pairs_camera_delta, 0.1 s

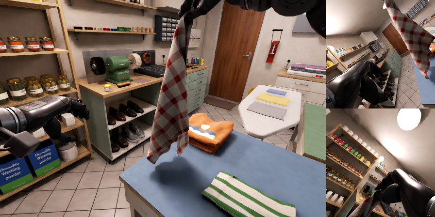R 55 -235 386, -58 26 77, -38 -93 3, 0, tips 16 38 125, 22 51 126, 3 49 126, -13 47 122, -28 49 109. L -224 47 408, 13 51 85, -25 85 -47, 50, tips 15 -14 124, 21 -79 125, 4 -79 125, -13 -80 121, -28 -81 110. Base. Head -20 20. Camera 1348, 3 -90 -43

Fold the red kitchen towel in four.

R: position x=+0 y=+0 z=+0 thumb thumb_x=+1 thumb_y=+17 thumb_z=-6 index index_x=-1 index_y=-10 index_z=-4 middle middle_x=+1 middle_y=-5 middle_z=-2 little little_x=+0 little_y=+0 little_z=+0 | L: position x=+0 y=+0 z=+0 grip=+1 thumb thumb_x=+0 thumb_y=+0 thumb_z=+0 index index_x=+0 index_y=+1 index_z=+0 middle middle_x=+0 middle_y=+0 middle_z=+0 ring ring_x=+0 ring_y=+0 ring_z=+0 little little_x=+0 little_y=+0 little_z=+0 | base forward=+0 left=+0 turn_left=+0.0 | head pan=+0.0 tilt=+0.2
